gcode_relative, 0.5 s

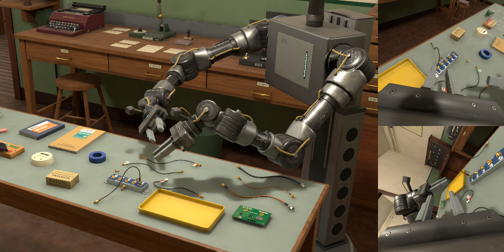R 715 52 135, 27 96 -4, 55 -19 -81, 38. L 760 170 118, 76 -19 -62, -28 -96 -6, 23. Camera 1331 1505 849, -42 -82 -40, -89 45 2

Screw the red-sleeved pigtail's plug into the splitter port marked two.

T2 G91 G1 X-9.0 Y-17.0 Z-31.3 A-3.2 B-2.1 C1.2 S23.4
